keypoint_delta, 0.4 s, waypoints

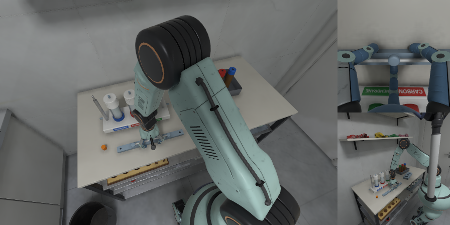R -91 730 333, 0 100 0, -97 0 23, 58, tips 0 -42 147, 37 22 146, -22 13 148. Base. Head -19 55. Camera 747, 0 82 57, 100 0 0

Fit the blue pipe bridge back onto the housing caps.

R500501500482499504518499496t500501499i496499501m507496500 B500500500
